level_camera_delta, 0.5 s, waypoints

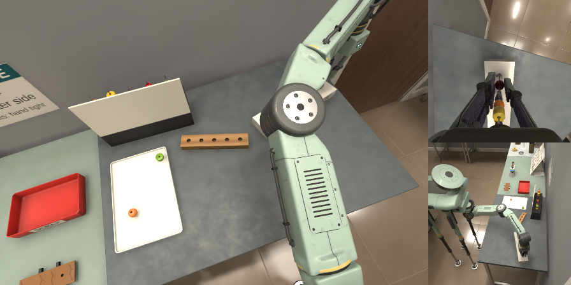R 316 522 522, 0 100 0, 56 0 -83, 18. Base. Camera 1486, -8 88 48, 100 10 0

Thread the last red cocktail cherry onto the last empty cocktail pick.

R500525500500500500497 B500500500
